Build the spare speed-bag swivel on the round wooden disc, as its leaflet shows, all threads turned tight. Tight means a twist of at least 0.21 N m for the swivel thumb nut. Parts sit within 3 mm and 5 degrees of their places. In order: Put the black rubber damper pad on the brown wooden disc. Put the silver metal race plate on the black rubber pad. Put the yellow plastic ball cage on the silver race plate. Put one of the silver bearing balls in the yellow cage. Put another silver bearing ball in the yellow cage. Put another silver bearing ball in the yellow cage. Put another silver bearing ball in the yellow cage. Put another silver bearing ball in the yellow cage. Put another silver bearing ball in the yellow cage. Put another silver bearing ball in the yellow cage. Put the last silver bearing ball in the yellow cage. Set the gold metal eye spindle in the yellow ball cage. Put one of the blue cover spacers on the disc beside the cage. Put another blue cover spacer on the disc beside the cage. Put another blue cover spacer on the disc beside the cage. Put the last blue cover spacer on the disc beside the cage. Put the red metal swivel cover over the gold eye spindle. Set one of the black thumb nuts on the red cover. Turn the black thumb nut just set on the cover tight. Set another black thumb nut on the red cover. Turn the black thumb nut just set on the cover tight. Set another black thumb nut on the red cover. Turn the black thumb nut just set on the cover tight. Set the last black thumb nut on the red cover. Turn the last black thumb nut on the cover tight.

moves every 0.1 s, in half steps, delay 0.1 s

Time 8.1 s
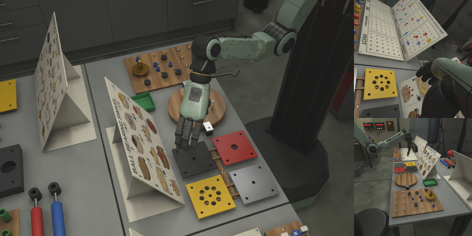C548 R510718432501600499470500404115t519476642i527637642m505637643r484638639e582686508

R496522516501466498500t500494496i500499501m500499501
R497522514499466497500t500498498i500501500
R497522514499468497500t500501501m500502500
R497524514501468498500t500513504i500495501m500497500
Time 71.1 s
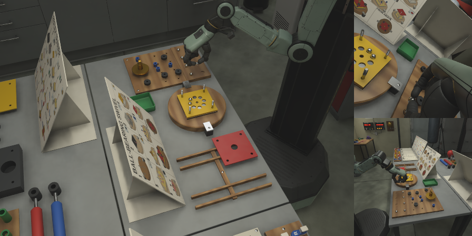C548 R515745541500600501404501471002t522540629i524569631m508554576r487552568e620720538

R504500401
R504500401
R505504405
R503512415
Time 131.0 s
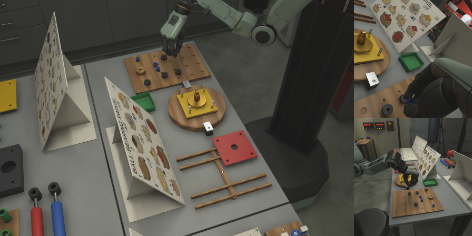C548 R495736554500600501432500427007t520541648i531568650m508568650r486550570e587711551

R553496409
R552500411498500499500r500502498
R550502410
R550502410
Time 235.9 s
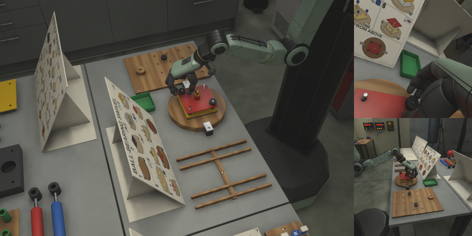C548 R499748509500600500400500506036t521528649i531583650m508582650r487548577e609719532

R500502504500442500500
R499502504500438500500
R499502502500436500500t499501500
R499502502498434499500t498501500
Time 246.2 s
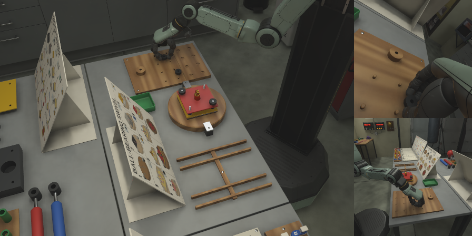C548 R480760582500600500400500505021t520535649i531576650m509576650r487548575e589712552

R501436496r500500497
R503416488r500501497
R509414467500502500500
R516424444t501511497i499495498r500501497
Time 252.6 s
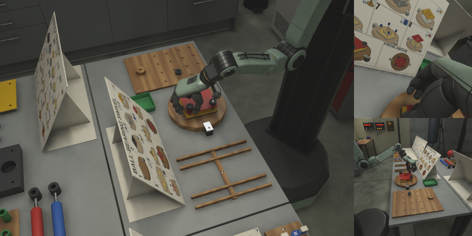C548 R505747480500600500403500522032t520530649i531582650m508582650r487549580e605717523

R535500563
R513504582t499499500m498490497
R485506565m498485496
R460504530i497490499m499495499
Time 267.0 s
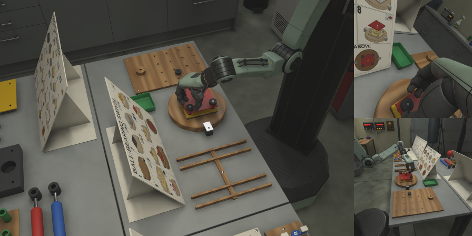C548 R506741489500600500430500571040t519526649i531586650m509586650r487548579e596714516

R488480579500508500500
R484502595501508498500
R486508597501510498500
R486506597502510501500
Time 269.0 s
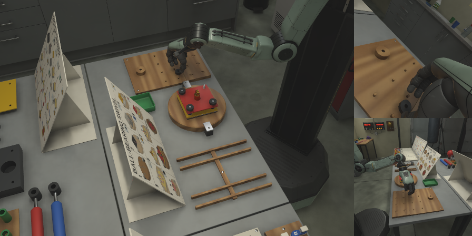C548 R496757555500600500447500585040t519526648i531586650m509586650r487548580e600717535

R503528499
R502518501
hold
hold
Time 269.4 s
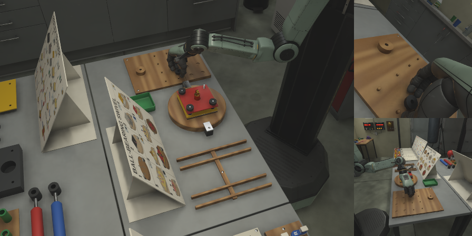C548 R496762555500600500447500585040t519526648i531586650m509585650r487548580e601717535

hold
Rt500503500i499497500m500496500
Rt500504500i499495500m500494500
Rt500504500
Rt500504500i500496500m500494500
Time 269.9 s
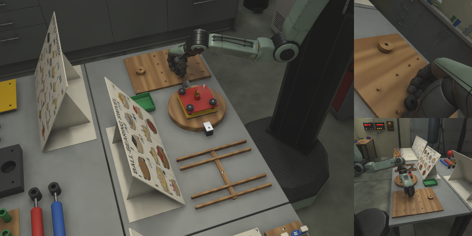C548 R496762555500600500447500585033t519529648i530582650m509581650r487548580e601717535

Rt500504500i500496500m500494500
Ri500496500m500494500
Rt500504500i500496500m500494500
Rt500499500i500496500m500499499
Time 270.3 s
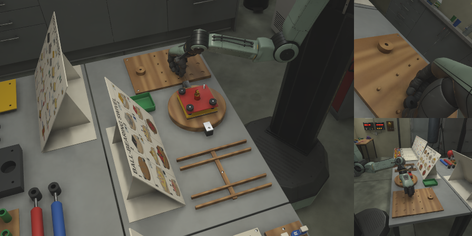C548 R496762555500600500447500585025t520532649i530577650m509575651r487548580e601717535

Ri500496500
Ri500495500
Ri500495500
Rt500504500i500500499m500499500
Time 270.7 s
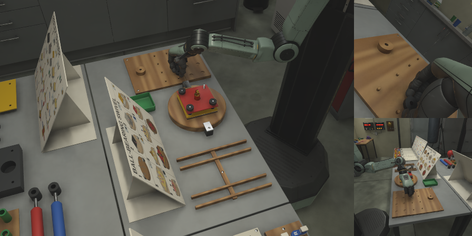C548 R496762555500600500447500585024t519531649i531573650m509575650r487548580e601717535

Rt501509498i500499499m499497499r500501498
Rt501510498r500500496
R500492500t500507499
R500476500t500506499i499496499m500496499r500500496
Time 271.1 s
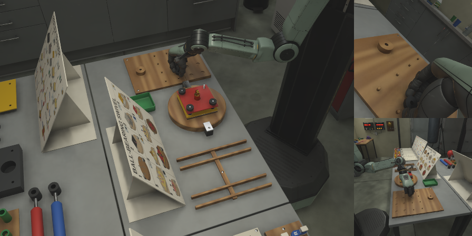C548 R496761555500600500447500585021t520534648i531574650m508575650r487548577e601717535

R501452498t500507498m500495498r500500497
R501426496500498500500r500500497
R510416485500490500500t500510498i499495499m500494498r500501497
R521418468500480500500t500511498i499494499m500494498r500501497
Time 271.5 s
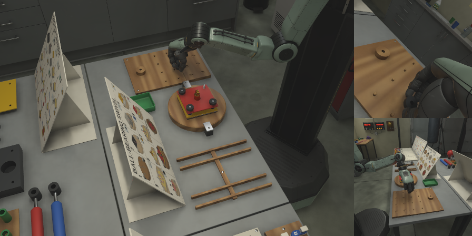C548 R496749554499600500446500584021t520534648i530573650m508574649r487548573e600717535

R533436453501472498500t501512497i499494498m500493498r500501497
R540458442501468498500t501513497i499494498r500501497
R541478439499466497500
R541492439499464497500r500501498
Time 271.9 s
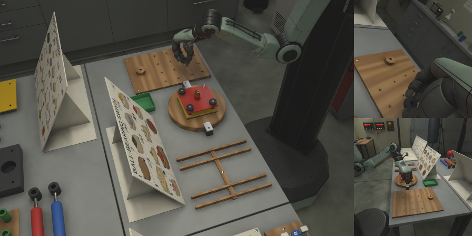C548 R504736544499600501429499570020t519534649i530572650m508574650r487550569e606718534

R540498441498464499500r500502499
R542500441498464499500
R543502439498464499500
R541502439498464499500
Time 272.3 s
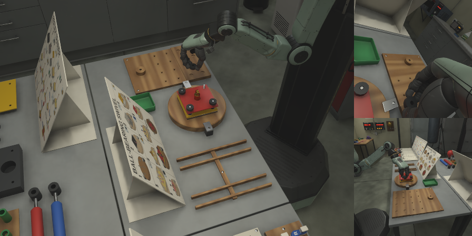C548 R513736530500600501412499548020t519534649i530572650m508574650r487552568e617720534

R537506444498466499500
R533516448498470499500
R525528463498478499500
R514534482498488499500
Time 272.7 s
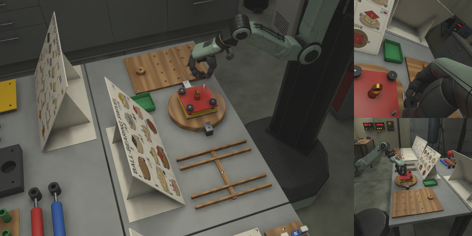C548 R521738518500600500403500526020t519534649i530572650m508574650r487552568e626720536

R505528493t501511498i499495499
Rt500509498i500496499m500495498
R500502500500500500500
hold
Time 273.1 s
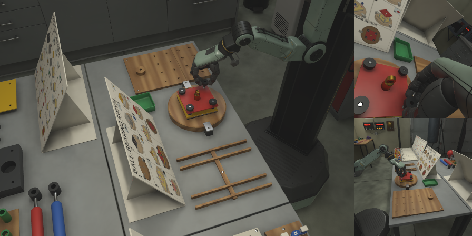C548 R522743517500600500403500523021t519533649i531572650m508574650r487552568e628720537

hold
R500502500
R496504500
R496508500
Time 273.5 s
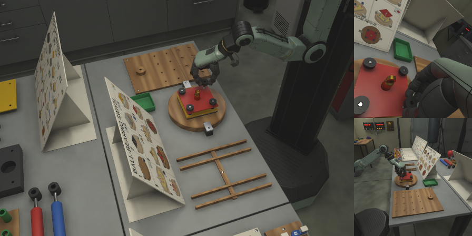C548 R522743517500600500403500523020t519533649i531572650m508574650r487552568e628720537

R498508499
R500508500
R500510500
R500510500
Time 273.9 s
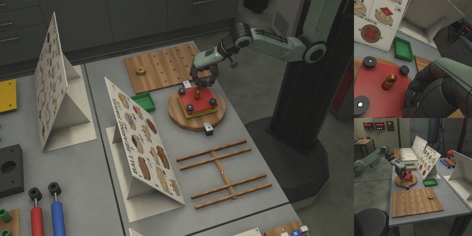C548 R521745517500600500403500523020t519533649i531572650m508574650r487552568e628720537

R500510500
R500508500
hold
Rt502510498i499496499
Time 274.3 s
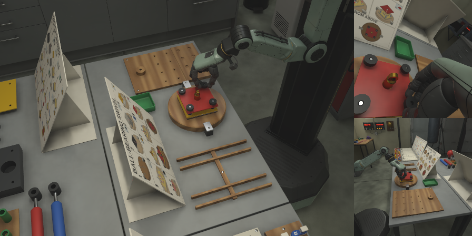C548 R521747517500600500403500523022t519532649i531572650m508575650r487552568e629720537

hold
Rm500494498
Rt501505499i499498499m500497499
Rt499500500i501500500m499500500
Rt500499500i500501500m500501500
hold
Rt500499500i500501500m501501500
Rt500499500i500502500m500501500
Rt500495500i500506500m500506500r500500501
Rt500496500i500508500m500508500r500498505
Rt501498500m500506500r500497508
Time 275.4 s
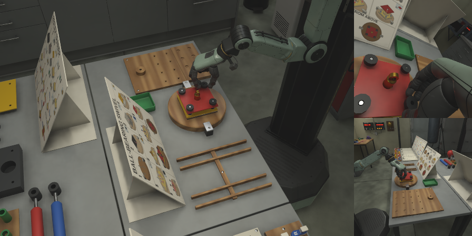C548 R521747517500600500403500523032t519528649i531578650m508581650r487551569e629720537

Rt501501500m500502500r500497508
R498500482t501503500m500499500r500499506
R495500453i499500500r500500504
R510500459
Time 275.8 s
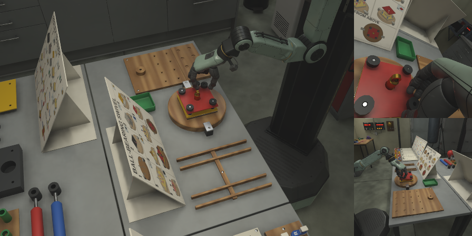C548 R521747512500600500403500523033t520530649i531582650m508582650r487549578e627720537

R537500499
R541500544
R526500577
R501504575m497486497
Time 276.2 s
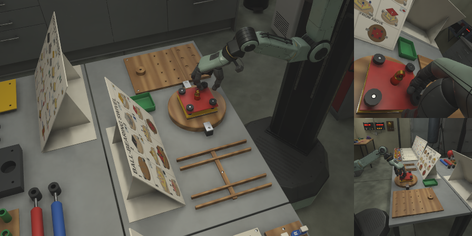C548 R526746518499600499402499522040t520531649i533590651m509589652r487549579e634720539

R472504549m499490497r500500501
R454502501i499492499m500498500
R454502454i500498500m500501500
R476500430
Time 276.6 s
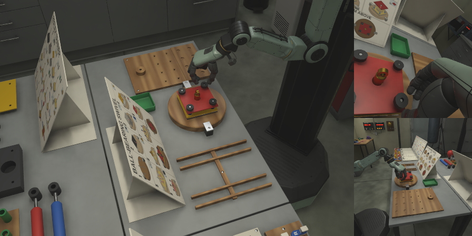C548 R519747520501600500403501523035t513526649i530581650m508581650r487549580e627720537

R507498428i500501500
R533498455t508510499
R551500503t502504499
R545500545t500501500
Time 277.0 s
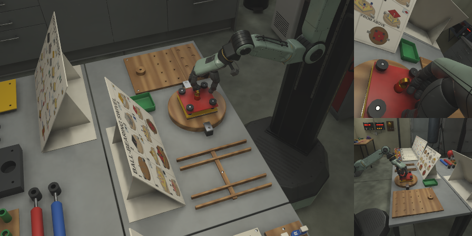C548 R524747511499600500403499522033t520531649i531581650m509586651r487549580e630720538

R526502577t499499500
R501506575m498486497
R473506552i497491499m500490498
R454500503i498492499m500498500
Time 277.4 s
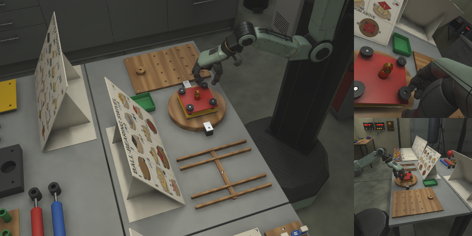C548 R524747524500600499403500522032t520531649i531583650m508581649r487549580e633720538

R452500451i500498499m500501500
R476502429i501500500
R507498428t507505500
R532498457t509510499i500501500
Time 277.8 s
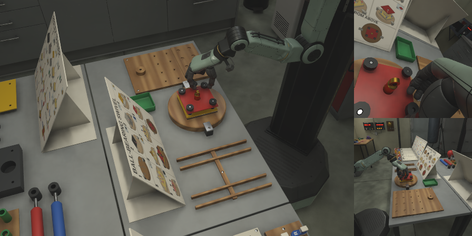C548 R519747512500600500403500523034t518528649i531581650m508581649r487549580e625720536

R551500503t503504500
R546500546t500501500
R526502577t499499500
R501506575m498486497
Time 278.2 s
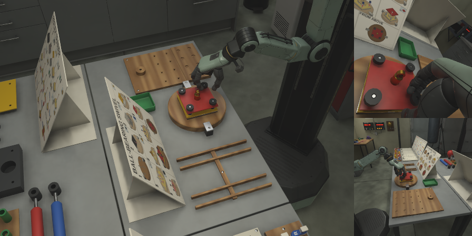C548 R526747518499600499402499522039t520531649i533590651m508588651r487549580e635720539

R474506550i497491499m500490498
R454500501i498492499m500498500
R452500453i500498500m500501500
R476502430i500501500
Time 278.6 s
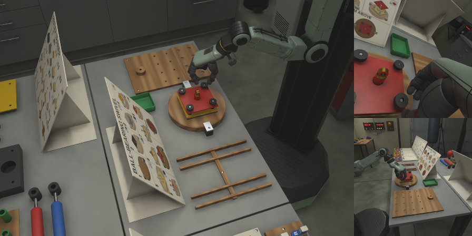C548 R519748520501600500403501523035t513526648i530580650m508580649r487549580e627720537

R507500428t507505500
R532498457t508511500
R552500503t502504500
R546500546t500501500
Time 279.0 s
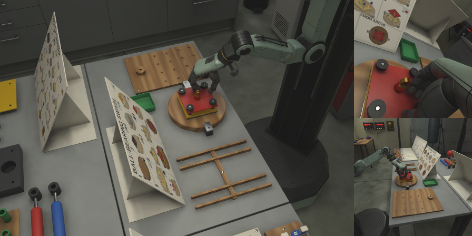C548 R524747511499600500403499522033t521532649i530582650m509586650r487549580e630720538

R526502577t499499500m499495499
R501506575m498485497
R472506549i498490499m499490498
R454500501i499491499m500499500
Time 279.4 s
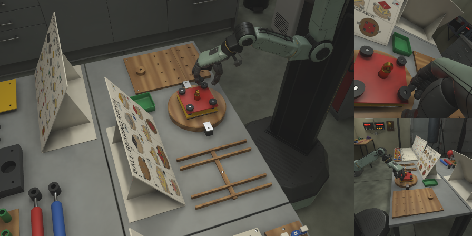C548 R524748524500600499403500522031t520531649i531583650m508580649r487549580e633720538

R452500453i500498500
R476502430i500501500
R507498428
R533498455t509511499m500501500
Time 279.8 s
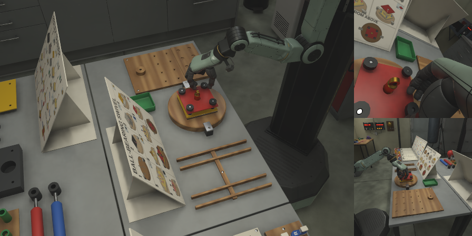C548 R519748512500600500403500523034t518528649i531581650m508581650r487549580e625720536

R551500503t503504499
R546500546t500501500
R526502577
R501506575m498485497
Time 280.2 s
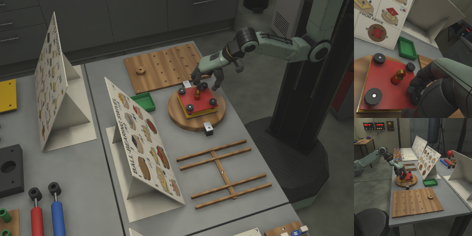C548 R526747518499600499402499522039t520531648i533590651m508589651r487549580e635720539

R472506549i497491499m499489498
R454500503i498491499m500498500
R454500454i500498500m500501501
R476502430
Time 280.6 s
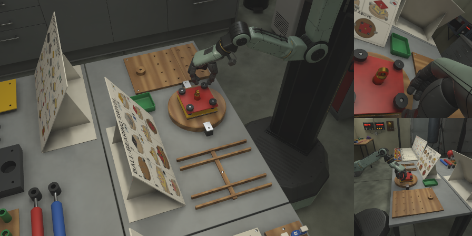C548 R519748520501600500403501523034t513527649i530580650m508580650r487549580e627720537

R507498428t507504500i501502500m500502500
R517498445t510510500i500501500
R511500477t503504500
Rt500501500
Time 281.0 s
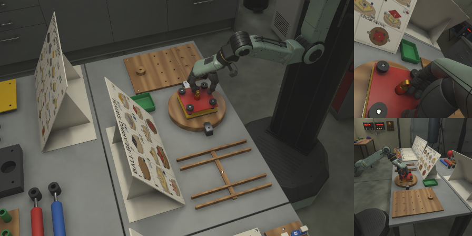C548 R520748508500600500403500523031t521531649i531582650m508582650r487549580e626720536

R501500503
Rt499499500
R514500508
R539500526
